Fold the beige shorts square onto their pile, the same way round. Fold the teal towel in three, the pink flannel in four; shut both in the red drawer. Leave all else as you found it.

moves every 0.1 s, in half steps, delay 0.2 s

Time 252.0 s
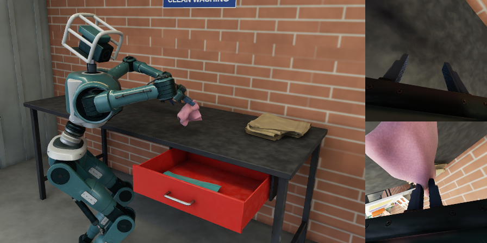C516 R517592667577556530483474595011e483555576 L499610746539579548592471473069e418553765

R511522473505498507500
R511522471505498507500
R513522471505498507500
R515522471505498507500
R515524471503498508500
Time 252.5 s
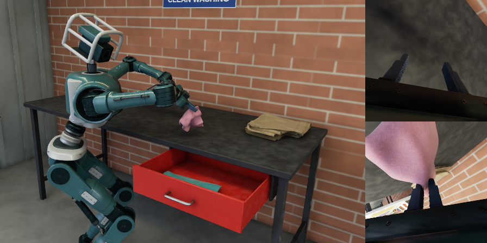C516 R520597660574559533483469593011e483560566 L499610746539579548592471473069e418554765

R515526471503498508500
R517528472503496508500
R517530474503496508500
R521530474501498508500
R523528474501498510500
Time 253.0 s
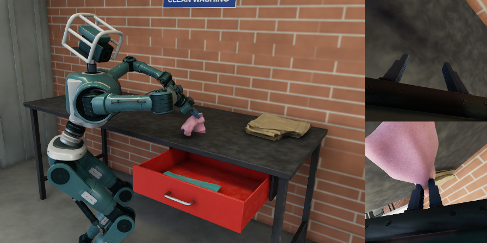C516 R524605652568563537483464592011e480565556 L499610746539579548592471473069e418554765

R525530477499496510500
R526530479497496510500
R526530481495496510500
R526530481493496509500
R526530479491496507500
